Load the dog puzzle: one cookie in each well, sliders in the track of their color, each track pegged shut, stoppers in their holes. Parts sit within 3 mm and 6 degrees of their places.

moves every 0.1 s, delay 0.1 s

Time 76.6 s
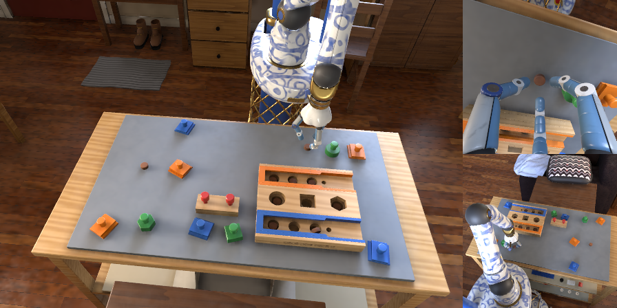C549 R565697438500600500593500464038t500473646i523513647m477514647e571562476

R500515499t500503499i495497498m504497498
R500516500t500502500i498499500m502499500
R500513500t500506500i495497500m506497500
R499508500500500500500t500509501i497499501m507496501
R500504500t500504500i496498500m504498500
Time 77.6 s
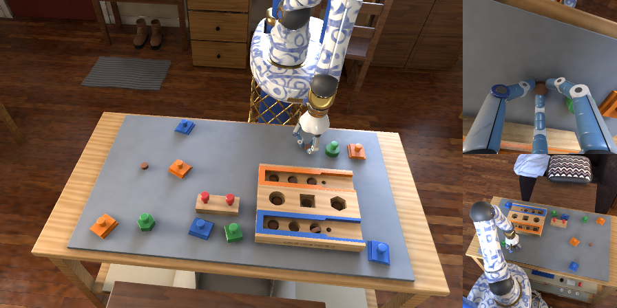C549 R565705438500600500593500464021t500483647i517510647m485509647e571567469

hold
hold
R500494500
R500488499
R499483495
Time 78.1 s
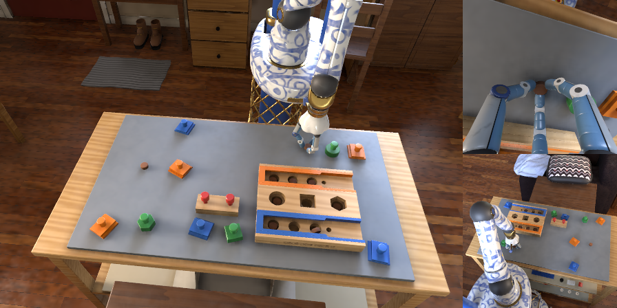C549 R565704438500600500593500464018t500484646i516509646m486508646e571567470

R497482487e505494509
R495482475500499500500e505499503
R494484464
R492486456500499500500
R491488453500499500500
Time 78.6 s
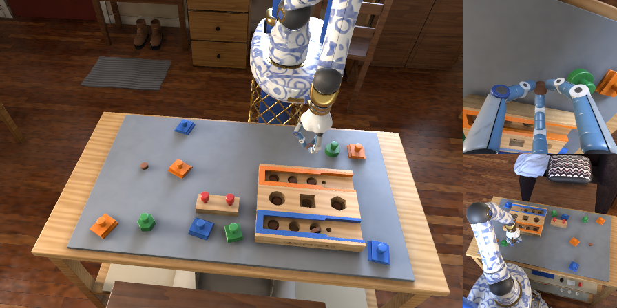C549 R563695428500600500593500465018t500484646i516509646m486508646e572565473

R490488452500499500500
R490489451500499500500
R490490450499499500500t500508496i491494496
R490491450499499500500e498522478
R490493452499499500500
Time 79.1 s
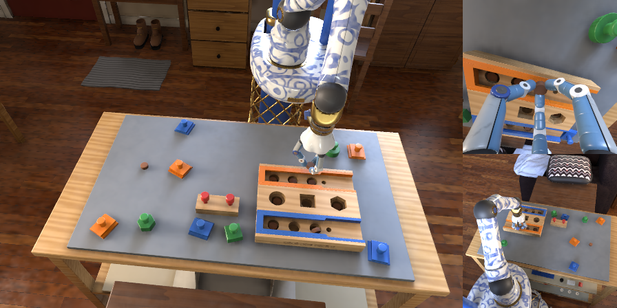C549 R559690402500600501594500466018t500484646i516509646m486508646e570573462

R491498453499499500500
R493506461499499500500
R495512472499499500500
R497512485499499500500
R499510493499499500500
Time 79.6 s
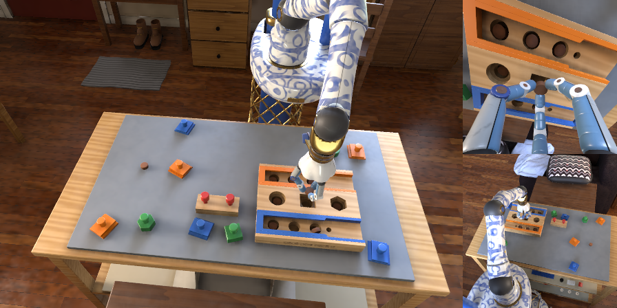C549 R555691380500600501595500468018t500484646i516509646m486508646e567589449

R500506499
hold
R500500500499500500500
hold
hold
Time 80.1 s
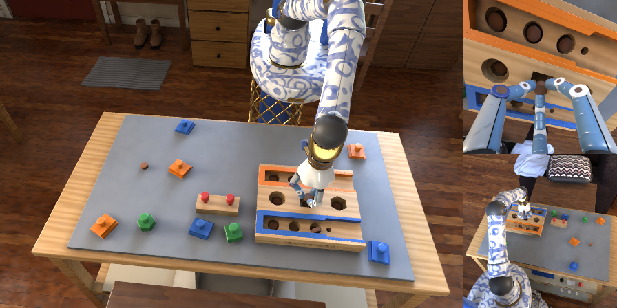C549 R555693379500600500595500469018t500484646i516509646m486508646e567590449

hold
R500503500t500504499i495497498m505497498
R501506499t500501500i499500500m501500500
R501506499t500499500i501500500m499500500
R500503500t500499500i501501500m499501500
R500501501t500498499i502501499m498501499
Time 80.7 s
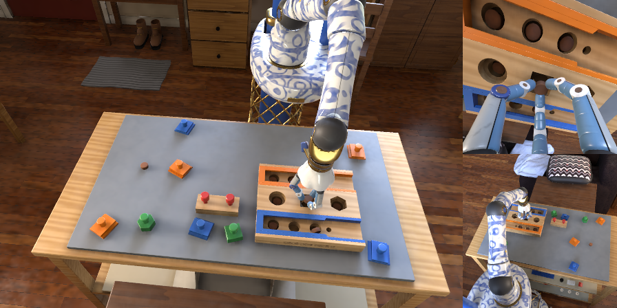C549 R555695379500600500595500469020t500483647i517510647m485509647e567591448

Rt500497499i502501499m498501499
R500498500t500493500i505503500m494503500
R500497500m494503501
Ri503502501
Rt500498500
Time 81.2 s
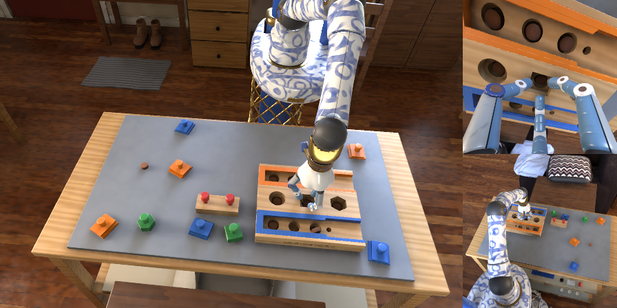C549 R555695379500600500595500469032t500476646i522512646m480512646e567590448

hold
hold
R500494500t500499500i501500500m498501500
R498488500
R491487503500501500500
R480490506500502500500
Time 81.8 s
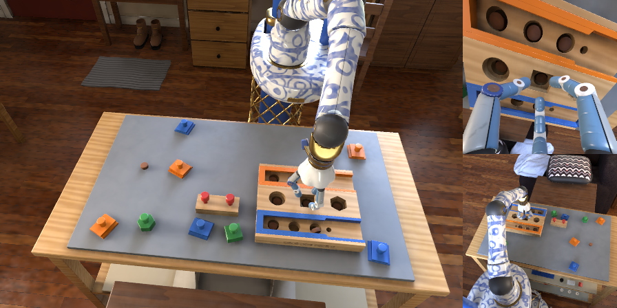C549 R554692379500600500595500469038t500474646i523513647m477513647e567589449

R467493510500503500500
R457496514500504500500e484492503
R451499516501505500500
R448501517501505500500
R446501517500505500500
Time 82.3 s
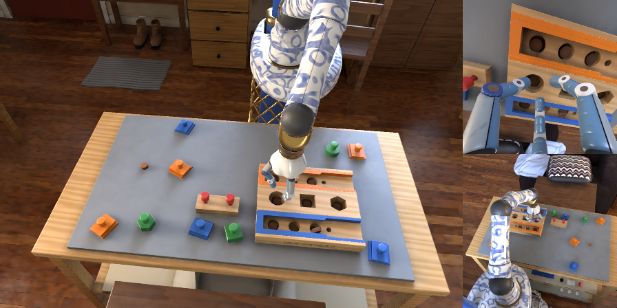C549 R532690386500600500592500462038t500473646i524513647m476513647e557584451

R446500518500505500500
R447500518500504501500
R446501517500504501500
R446501517500505500500e474504500
R447501517500505500500e475506499
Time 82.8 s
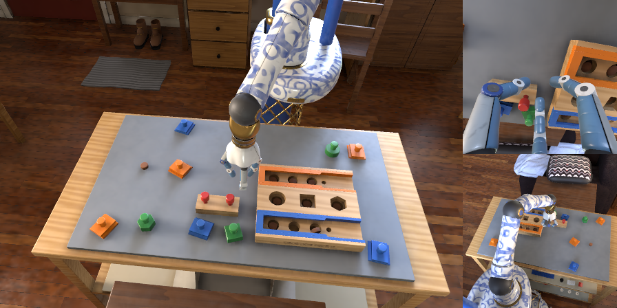C549 R506690394500600500589500455038t500473646i524513647m476513647e545583452

R446501518500505500500
R446500517500504501500
R446500517500504501500
R448501517500505500500
R446501518500505500500
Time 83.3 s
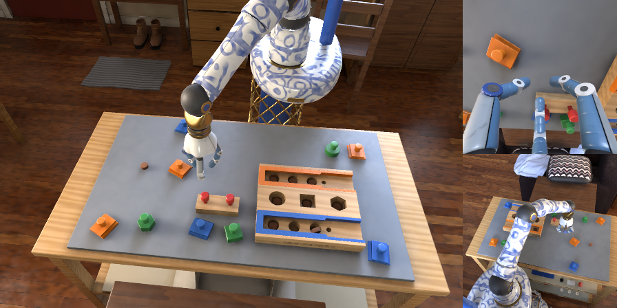C549 R478690402500600500585500448038t500473646i524513647m476513647e530587452

R446501518500505500500
R446500517500505501500e469518505
R447501517500505501500e469521506
R448503517500504501500e468525507
R449506517499504501500
